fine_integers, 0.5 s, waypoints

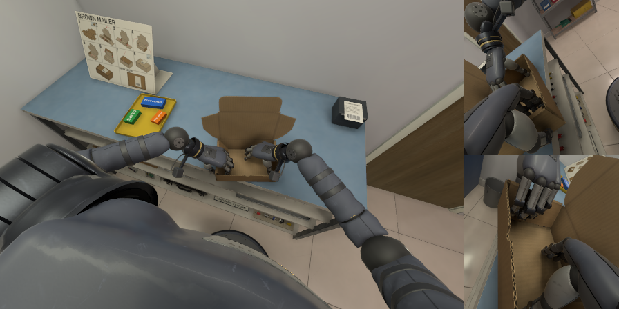R 449 80 816, 1 1 -100, 19 98 2, 96, tips 15 -8 124, 21 102 125, 4 103 125, -12 102 122, -28 102 103. L 348 200 831, 4 -8 -100, -36 93 -9, 33, tips 15 -27 124, 21 -74 126, 4 -74 125, -12 -72 122, -28 -72 109. Base. Head 26 60. Camera 108 28 1464, 45 22 -87, 44 -90 0
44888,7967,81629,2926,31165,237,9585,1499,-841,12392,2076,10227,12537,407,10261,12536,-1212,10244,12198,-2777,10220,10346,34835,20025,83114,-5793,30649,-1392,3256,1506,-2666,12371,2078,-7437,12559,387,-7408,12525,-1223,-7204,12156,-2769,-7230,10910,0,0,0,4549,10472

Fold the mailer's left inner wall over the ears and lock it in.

44762,7675,80803,2911,31292,-299,9400,1485,-850,12425,2070,10226,12550,394,10016,12638,-1208,10263,12194,-2772,10231,10372,34666,20515,82904,-5795,30667,-1384,836,1614,-3611,12208,2088,-6418,12425,386,-6799,12457,-1224,-7027,12089,-2772,-6930,10911,1,1,1,4548,10465
